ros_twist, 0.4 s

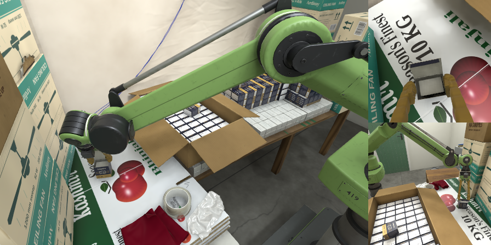R 735 -698 757, -18 -39 -90, -91 43 -1, 48. Camera 823 -48 1359, -47 -65 -59, -81 58 1

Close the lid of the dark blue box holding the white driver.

twist: {linear: {x: -0.042, y: -0.081, z: 0.086}, angular: {x: 0.16, y: -0.08, z: -0.02}}
gripper: {position: 0.018}
